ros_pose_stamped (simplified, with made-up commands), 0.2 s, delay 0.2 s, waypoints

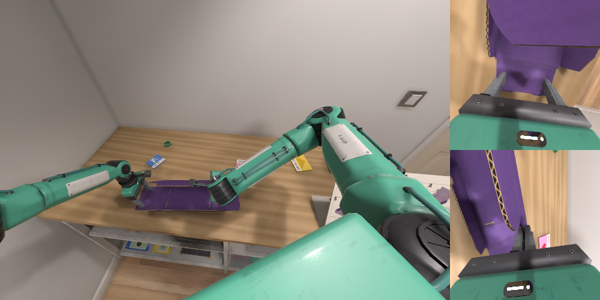R 534 -151 131, 67 -6 -74, 69 -30 65, 2. L 666 153 16, -8 -18 -98, -91 41 0, 80. Base. Head -23 45. Camera 122 -33 750, 66 -28 -70, -39 -92 0
right_pose: {position: {x: 0.5341, y: -0.1510, z: 0.1309}, orientation: {x: 0.760, y: 0.541, z: 0.273, w: 0.234}}
right_gripper: {position: 0.0025}
left_pose: {position: {x: 0.6657, y: 0.1527, z: 0.0161}, orientation: {x: 0.543, y: -0.834, z: 0.055, w: 0.085}}
left_gripper: {position: 0.0801}
base: {forward: 0.0000, left: 0.0000, turn_left: 0.000}
head: {pan: -0.400, tilt: 0.781}

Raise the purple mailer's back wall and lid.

right_pose: {position: {x: 0.5054, y: -0.1367, z: 0.1069}, orientation: {x: 0.766, y: 0.549, z: 0.258, w: 0.213}}
right_gripper: {position: 0.0001}
left_pose: {position: {x: 0.6644, y: 0.1506, z: -0.0077}, orientation: {x: 0.554, y: -0.826, z: 0.060, w: 0.088}}
base: {forward: -0.0002, left: -0.0001, turn_left: 0.000}
head: {pan: -0.398, tilt: 0.781}
